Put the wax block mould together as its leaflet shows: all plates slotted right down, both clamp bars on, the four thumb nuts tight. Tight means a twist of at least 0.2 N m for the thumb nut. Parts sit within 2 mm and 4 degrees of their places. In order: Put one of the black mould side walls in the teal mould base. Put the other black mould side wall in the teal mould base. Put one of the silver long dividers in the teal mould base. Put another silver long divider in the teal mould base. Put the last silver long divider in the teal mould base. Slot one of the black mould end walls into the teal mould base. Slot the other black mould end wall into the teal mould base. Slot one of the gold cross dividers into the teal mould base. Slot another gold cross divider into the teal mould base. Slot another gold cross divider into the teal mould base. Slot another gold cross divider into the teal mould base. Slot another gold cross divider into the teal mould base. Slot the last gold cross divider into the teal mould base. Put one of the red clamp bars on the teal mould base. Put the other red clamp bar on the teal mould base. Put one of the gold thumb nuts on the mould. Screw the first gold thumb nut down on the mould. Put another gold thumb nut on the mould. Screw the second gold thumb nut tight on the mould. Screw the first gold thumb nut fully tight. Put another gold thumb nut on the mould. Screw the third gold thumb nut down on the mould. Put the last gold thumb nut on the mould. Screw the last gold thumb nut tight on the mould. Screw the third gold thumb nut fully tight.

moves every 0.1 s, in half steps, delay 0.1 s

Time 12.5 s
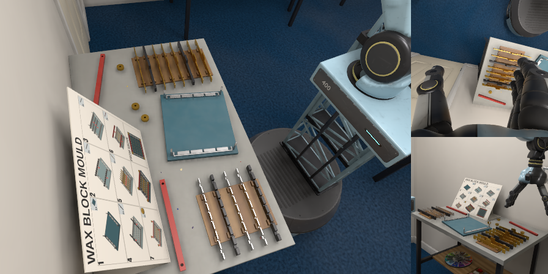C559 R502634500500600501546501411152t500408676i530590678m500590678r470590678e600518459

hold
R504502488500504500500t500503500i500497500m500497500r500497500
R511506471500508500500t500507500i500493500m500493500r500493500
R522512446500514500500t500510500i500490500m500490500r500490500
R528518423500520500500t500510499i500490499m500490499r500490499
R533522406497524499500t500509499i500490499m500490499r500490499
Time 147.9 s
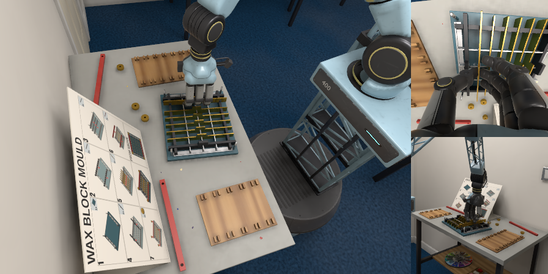C559 R513684400500600495516495401000t500486676i530514678m500508676r470514678e575530453

hold
hold
hold
R500500500t500498500m500508502
Rt500497500m500509502
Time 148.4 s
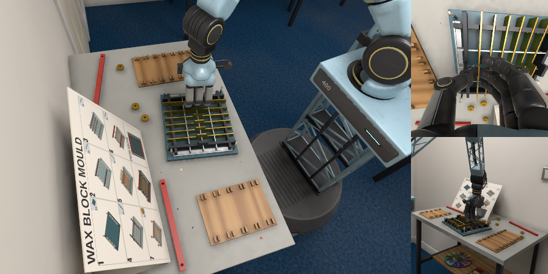C559 R513685399500600495516495401000t500486676i530514678m500508676r470514678e573531453

Rt500497500m500510502
R502500499t500498500
Rt500501500m500502501
Rt500502500m500500501
Rm500499501
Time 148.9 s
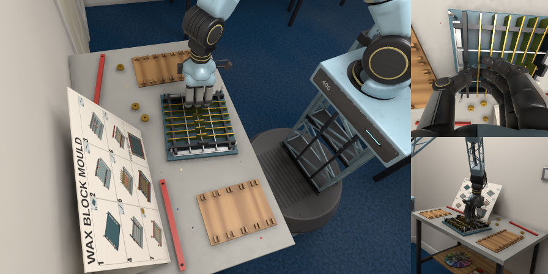C559 R513685399500600495516495401007t500485676i530514678m500515678r470514678e573531453

Rt500501500m500498501
Rm500498500
Rm500498500
Rm500499499
Rm500501499
R500496500t500498500i500501500m500502500r500501500
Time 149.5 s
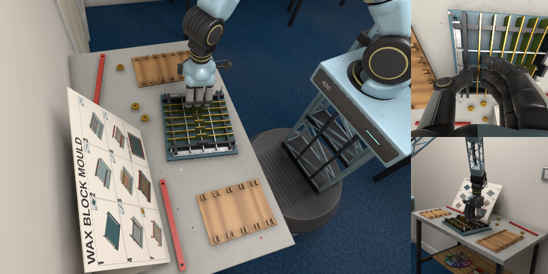C559 R513685399500600495516495401004t500486676i530514678m500512678r470514678e573531453

R498482494t500496500i500502500m500504501r500503500e510496505
R497466484500498500500
R496468463502484499500i500502500
R492478441504468501500
R489490419504458501500
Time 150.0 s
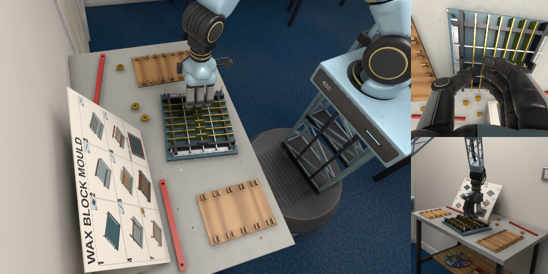C559 R513680394501600496524496403011t500482676i530516678m500516678r470516678e575529452

R488496409505454502500
R488500403503454503500e448522459
R488500403503454503500e448526459
R488500405503454503500e450524454
R488500403503452503500e451524451
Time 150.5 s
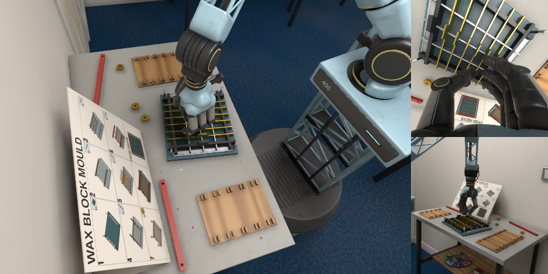C559 R509679369499600500562501421011t500482676i530516678m500516678r470516678e563534441

R488500403504452505500e453524449
R488500403502454506500e456526447
R490500402502454506500e460526446
R488500405502454506500
R488500405501454504500
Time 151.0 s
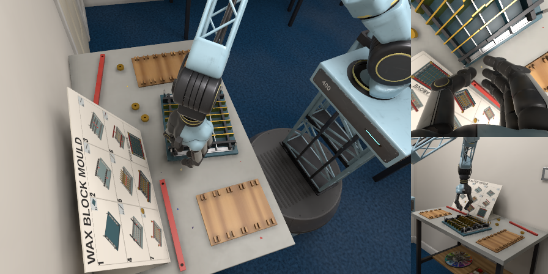C559 R506679343495600503589506456011t500482676i530516678m500516678r470516678e550541427

R488500405499454504500
R488500403500452506500e465532448
R488498405500452506500e468532450
R488500405500454506500e470532449
R489500406498454507500
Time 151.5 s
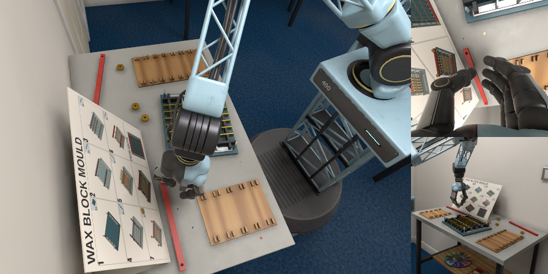C559 R502679317490600500600510498011t500482676i530516678m500516678r470516678e540549413

R490504415498458505500
R491510431498464505500
R495524455497478503500
R497538478499490503500e483530482
R499540492e486528490
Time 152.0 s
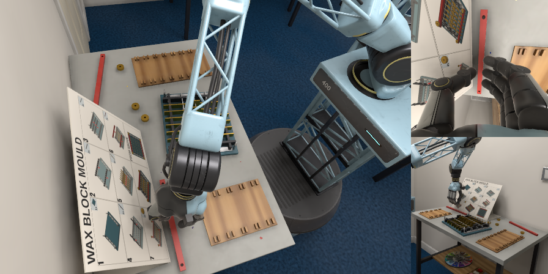C559 R499682299488599496595513528011t500482676i530516678m500516678r470516678e534557401

R499534498
R500520500
R501512502
R500506500
R500504500
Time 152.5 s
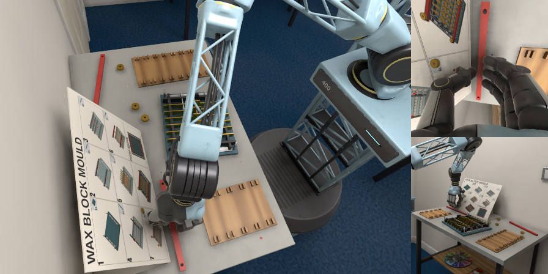C559 R499689299487599496595514529011t500482676i530516678m500516678r470516678e532562399

hold
hold
hold
R502514499
R504526499
R503528497
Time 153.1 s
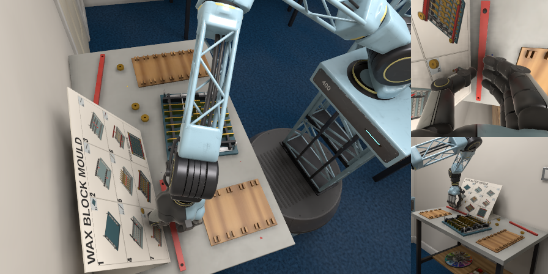C559 R499691299487599496595514529011t500482676i530516678m500516678r470516678e531563398

R502520499
R508514504
R516508505
R533506510e503494509
R543502515t500501500
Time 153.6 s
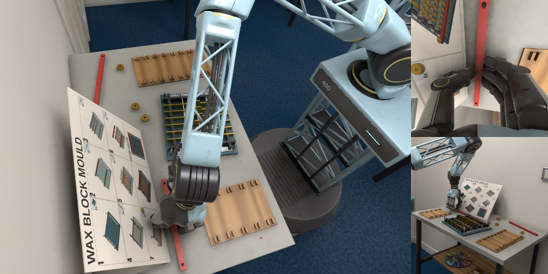C559 R501695299487599496595514529012t500481676i530516678m500516678r470516678e531564397

R536490513
R522478507
R507470502
R501470502
R500482500
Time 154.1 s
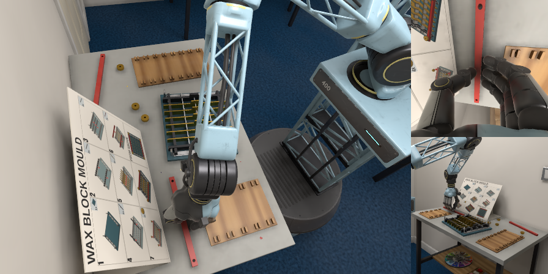C559 R508692301487599496595514529011t500482676i530516678m500516678r470516678e533559399

hold
hold
R500484500
R500468500e506488513
R500456500
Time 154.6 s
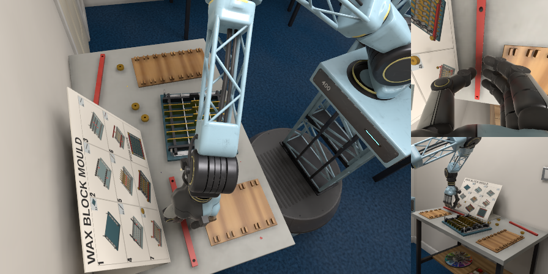C559 R508688301487599496595514529011t500482676i530516678m500516678r470516678e534557400

R501452502
R502458499
R500470500
R497486499
hold
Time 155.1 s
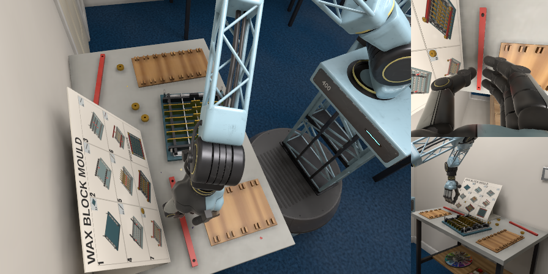C559 R508678301487599496595514529011t500482676i530516678m500516678r470516678e537552402

R500500500
hold
Rt500499500i500501500
Rt500489504i500515504m500510503r500515504
Rt500466508i500548506m500534507r500548506
Rt500445505i500580495m500558503r500581495
